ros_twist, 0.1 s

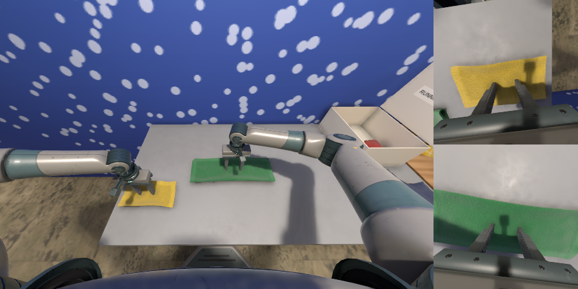R 554 -88 19, 0 0 -100, -1 100 0, 64. L 418 338 19, 0 0 -100, -2 100 0, 51. Base. Head 0 49. Camera 132 1 690, 66 0 -75, 0 -100 0

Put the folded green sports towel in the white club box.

right_twist: {linear: {x: 0.000, y: 0.000, z: 0.000}, angular: {x: 0.00, y: 0.00, z: 0.00}}
right_gripper: {position: 0.065}
left_twist: {linear: {x: 0.000, y: 0.004, z: -0.002}, angular: {x: 0.00, y: 0.00, z: 0.00}}
left_gripper: {position: 0.050}
cmd_vel: {linear: {x: 0.000, y: 0.000}, angular: {z: 0.00}}
head: {pan: 0.00, tilt: 0.00}
